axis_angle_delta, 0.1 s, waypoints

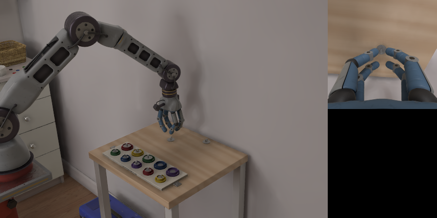R 905 -208 853, 0 0 -100, -12 99 0, 15, tips 18 -16 147, 18 15 147, -18 15 147, -18 -16 147. Base. Camera -123 -1353 1634, 60 69 -41, 74 -67 -5

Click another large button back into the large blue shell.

position: 0.8 0.0 -0.9; rotation: 0.02 -0.09 1.00 4.8; thumb: 0.0 0.0 0.0; index: 0.0 0.0 -0.1; middle: 0.0 -0.1 0.0; ring: 0.0 0.1 0.0
base: 0.0 0.0 0.0
